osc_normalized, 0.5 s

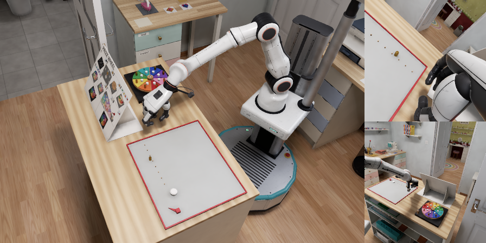R 635 -329 77, 7 -2 -100, 97 -22 7, 17, tips 24 39 155, 24 94 156, 8 62 105, -14 58 94, -31 55 85. Base. Camera 1360 394 1267, -52 -40 -75, -65 75 5

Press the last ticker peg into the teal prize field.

[0.634, 0.404, -0.015, -0.004, 0.004, 0.040, 0.76, 0.000, 0.000, 0.000, 0.000, 0.000, 0.000, 0.000, 0.000, 0.000, 0.000, 0.000, 0.000, 0.000, 0.000, 0.000, 0.000, 0.000, 0.000]
